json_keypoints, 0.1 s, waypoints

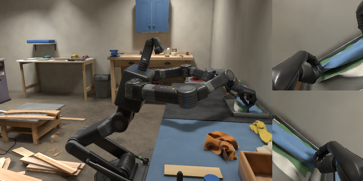R 743 -104 59, 22 9 -97, 97 13 23, 0, tips 17 44 122, 24 57 125, 5 53 125, -10 43 56, -22 42 51. L 717 102 60, 48 0 -88, -87 -10 -48, 0, tips 17 -43 122, 24 -59 125, 6 -57 125, -10 -42 56, -22 -42 51. Base. Camera 379 -1465 459, -20 95 -24, 98 21 -2
{"right": {"points": [717.0, -114.5, 175.7, 733.5, -105.2, 56.8, 752.8, -102.6, 61.3], "thumb": [16.7, 44.2, 122.3], "index": [23.7, 56.7, 125.2], "middle": [5.4, 53.4, 124.5], "ring": [-10.0, 43.1, 55.7], "little": [-21.8, 42.0, 50.6]}, "left": {"points": [659.2, 102.0, 165.4, 708.0, 101.2, 55.3, 725.6, 103.2, 64.9], "thumb": [16.8, -42.8, 122.1], "index": [23.7, -58.6, 125.2], "middle": [6.1, -57.4, 124.7], "ring": [-9.9, -42.5, 56.2], "little": [-21.8, -41.7, 51.1]}, "base": [0.0, 0.0, 0.000]}

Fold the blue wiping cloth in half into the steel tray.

{"right": {"points": [716.0, -114.3, 175.8, 733.6, -104.9, 57.0, 752.9, -102.4, 61.8], "thumb": [17.1, 59.1, 115.8], "index": [21.4, 45.7, 121.0], "middle": [5.5, 45.7, 120.3], "ring": [-10.1, 43.4, 55.6], "little": [-21.2, 41.4, 51.2]}, "left": {"points": [660.0, 102.1, 165.8, 708.7, 100.9, 55.6, 726.2, 102.8, 65.1], "thumb": [17.9, -57.0, 116.2], "index": [22.1, -48.9, 121.3], "middle": [5.4, -49.8, 120.6], "ring": [-10.0, -42.7, 56.1], "little": [-21.4, -41.6, 51.4]}, "base": [0.1, -0.4, 0.000]}
